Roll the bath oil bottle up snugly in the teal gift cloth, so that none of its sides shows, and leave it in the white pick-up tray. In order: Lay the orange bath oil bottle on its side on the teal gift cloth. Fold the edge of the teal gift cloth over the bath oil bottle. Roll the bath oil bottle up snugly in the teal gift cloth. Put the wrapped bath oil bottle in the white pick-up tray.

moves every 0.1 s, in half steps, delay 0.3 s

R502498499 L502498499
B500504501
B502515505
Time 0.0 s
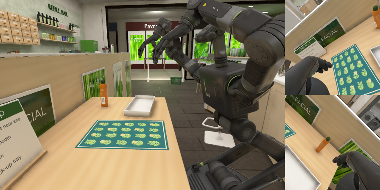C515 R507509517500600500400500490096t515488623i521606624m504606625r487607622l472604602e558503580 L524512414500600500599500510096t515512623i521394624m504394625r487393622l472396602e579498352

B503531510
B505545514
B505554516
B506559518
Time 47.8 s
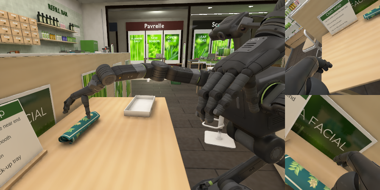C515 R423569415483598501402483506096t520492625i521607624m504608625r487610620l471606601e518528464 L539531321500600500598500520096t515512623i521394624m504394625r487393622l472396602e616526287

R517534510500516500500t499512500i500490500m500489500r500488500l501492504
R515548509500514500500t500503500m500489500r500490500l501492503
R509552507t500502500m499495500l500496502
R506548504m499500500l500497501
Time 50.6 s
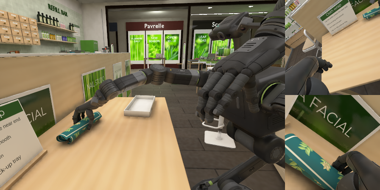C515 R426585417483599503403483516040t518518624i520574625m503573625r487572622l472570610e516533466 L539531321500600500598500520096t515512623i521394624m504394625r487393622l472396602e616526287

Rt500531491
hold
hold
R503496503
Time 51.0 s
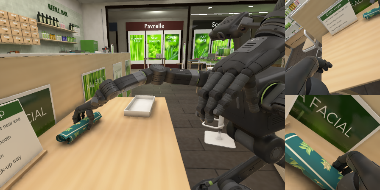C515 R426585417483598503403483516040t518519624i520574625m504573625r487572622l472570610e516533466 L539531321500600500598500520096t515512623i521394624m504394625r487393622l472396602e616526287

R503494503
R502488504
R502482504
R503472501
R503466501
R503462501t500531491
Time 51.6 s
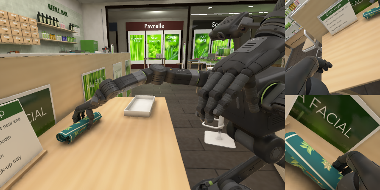C515 R426585417483599503403483516040t518519624i520574625m504573625r487572622l472569610e516532466 L539531321500600500598500520096t515512623i521394624m504394625r487393622l472396602e616526287

R503468503
R503478503t499528493i500484497r501496499
Rt500530492i500484496
Rt499529493
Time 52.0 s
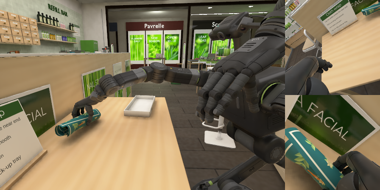C515 R425579417483598503403483516039t518519624i520573625m504573625r487572622l472569610e517530466 L539531321500600500598500520096t515512623i521394624m504394625r487393622l472396602e616526287

Rt500530492
Rt500531491i500483496m500491498l500499500
hold
hold
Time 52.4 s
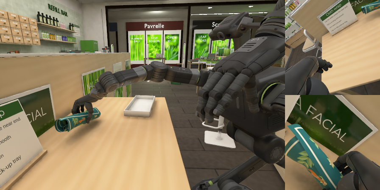C515 R426577417483599503403483516037t518520624i520572625m504572625r487572622l472569610e517529466 L539531321500600500598500520096t515512623i521394624m504394625r487393622l472396602e616526287

Rm500491497l500499500
Rt499525493i500486497m500492498l500498500
Rt499527491i500485496m501491497
hold
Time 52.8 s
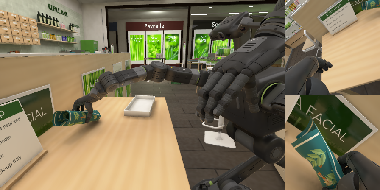C515 R426577417483598503403483516031t519524624i520570625m504571625r488572622l472568610e517529466 L539531321500600500598500520096t515512623i521394624m504394625r487393622l472396602e616526287

hold
hold
Ri500486497
hold
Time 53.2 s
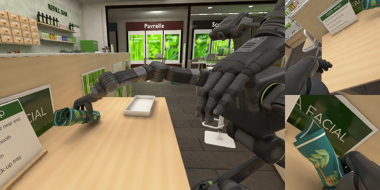C515 R426577417483598503403483516031t519524624i521569625m504571625r488572622l472567610e517529466 L539531321500600500598500520096t515512623i521394624m504394625r487393622l472396602e616526287

hold
hold
hold
hold
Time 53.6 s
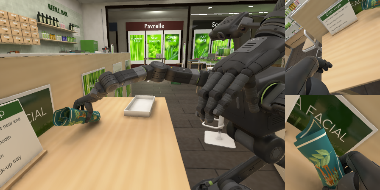C515 R426577417483598503403483516030t519524624i521569625m504571625r488572622l472567610e517529466 L539531321500600500598500520096t515512623i521394624m504394625r487393622l472396602e616526287

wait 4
R503502501
R503510501
R501522502
R502526504
R503526503m500491498
R503522503l501497499
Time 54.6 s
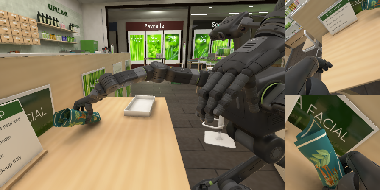C515 R426579416483598503403483516030t519524624i521569625m504571625r488572622l472567610e517529466 L539531321500600500598500520096t515512623i521394624m504394625r487393622l472396602e616526287

R501518502r500497499
R501514502i499485496l501497499
Rt499522494i500487497r500498500l501498500
Rt498513498i500492499m500498500r500500501
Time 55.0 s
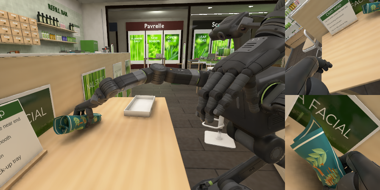C515 R426583416483598503403483515027t519526623i521569625m504568625r488570621l472569610e516532466 L539531321500600500598500520096t515512623i521394624m504394625r487393622l472396602e616526287

Rt498509499i500494500m499500500l501499500
Rt498509499i500494499r500499500
Rm500499500l500499500
Rt499509499i500494499
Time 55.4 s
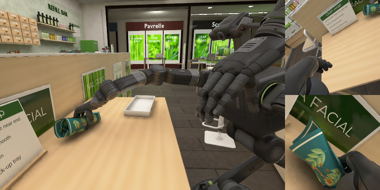C515 R425586416483599503403483516026t517526624i521569625m504566625r488569621l472570609e516533465 L539531321500600500598500520096t515512623i521394624m504394625r487393622l472396602e616526287

Rt499509498m501499500l500499500
hold
R503496503
R515496500500500500500
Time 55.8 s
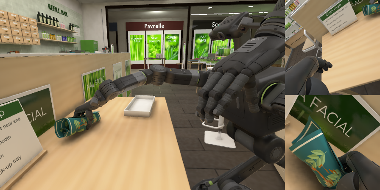C515 R425586416483599503403483516027t516524624i521568625m504566625r488568621l472570609e516533465 L539531321500600500598500520096t515512623i521394624m504394625r487393622l472396602e616526287

R528496499502500499500
R546496496504498500500
R557494495506498499500t500510498i500494499e502470521
R562492493506498499500t500512498i500493499e503470518
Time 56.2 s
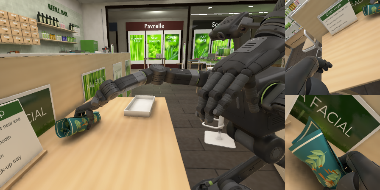C515 R426586416483599503403483516027t516525624i521568625m504566625r488568622l472571609e516533466 L539531321500600500598500520096t515512623i521394624m504394625r487393622l472396602e616526287

R564492492506498499500t500513497i500492498m500498499e504472514
R564494492506496499500t500515497e504476514
R564494492508496499500t500516496i500491498e505476507
R562494493507498497500r500498499
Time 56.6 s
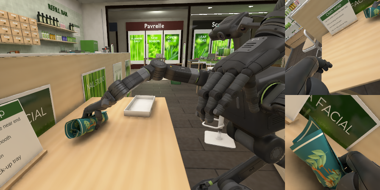C515 R438585415483598507403482514027t516525624i521568625m504566625r488569622l472570609e517527471 L539531321500600500598500520096t515512623i521394624m504394625r487393622l472396602e616526287

R564494492507498497500t501518496i500491498m500497499
R557496495506498499500
R550496494506498499500i499490498
R540496496504498498500
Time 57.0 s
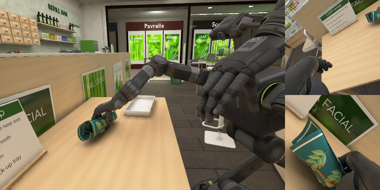C515 R450585413483598512402482511026t516525624i521568625m504566625r488569621l472571609e518522474 L539531321500600500598500520096t515512623i521394624m504394625r487393622l472396602e616526287

R529494496
R515496500502500499500i500490498
R507496501
Rt500517496
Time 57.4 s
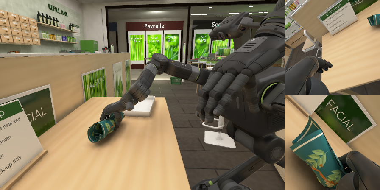C515 R459585412483598515402482509026t516525624i520568625m504566625r488569621l472570609e519519474 L539531321500600500598500520096t515512623i521394624m504394625r487393622l472396602e616526287

hold
hold
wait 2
R501498502t500516496
hold
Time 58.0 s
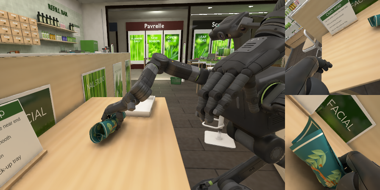C515 R461585412484597516402482509026t516525624i521568625m504566625r488569621l472570609e519518474 L539531321500600500598500520096t515512623i521394624m504394625r487393622l472396602e616526287

hold
Rt500517496
R503496501
hold
Rt500514496i500492498m500499499r500500501l501500500
Rt499502499i500502500m500508500r500507501l500506501
Rt499486501i500515501m500518501r500514501l500513501
Rt499480501i500520501m500519501r500514500l500515500
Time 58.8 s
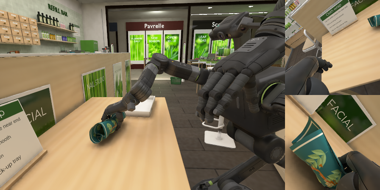C515 R460585411484597516402482509026t516525624i521568625m504566625r488569621l472570609e519519474 L539531321500600500598500520096t515512623i521394624m504394625r487393622l472396602e616526287

Rt499479500i500518500m500517500r500515499l500514498
Ri500509499m500508499r500508499
R501500502t500496500i500502500
Ri500499500
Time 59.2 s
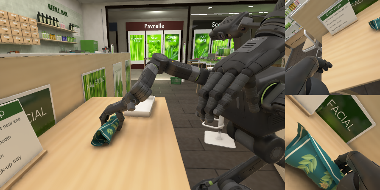C515 R460585411484597516402482509057t515511625i521584626m504584626r488582622l472585610e519518474 L539531321500600500598500520096t515512623i521394624m504394625r487393622l472396602e616526287

Rt500502500m500499500
hold
hold
hold
